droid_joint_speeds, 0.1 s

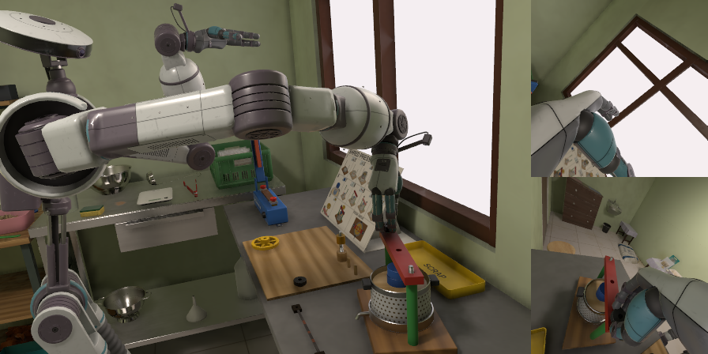R joints 109 39 -117 67 96 -109 166, 736 -434 217, 2 0 -100, -79 -61 -1, 25, tips 22 34 153, 34 77 154, 10 82 154. L joints 74 16 -16 134 17 -110 112, 612 94 719, 71 -68 -17, -69 -72 3, 119, tips 21 14 152, 30 -130 154, 6 -130 154. Torso joints 556. Base. Camera 109 -1245 631, 35 90 -26, 92 -38 -11

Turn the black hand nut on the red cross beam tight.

[0.01, -0.01, 0.01, -0.02, 0.00, -0.01, -0.01, 0.92, 0.005, -0.060, 0.017, 0.009, 0.029, 0.004, 0.000, 0.027, 0.005, 0.01, 0.00, 0.00, 0.00, 0.00, -0.01, 0.00, 0.00, 0.000, 0.000, 0.000, 0.000, 0.000, 0.000, 0.000, 0.000, 0.000, 0.000, 0.000, 0.000, 0.00]
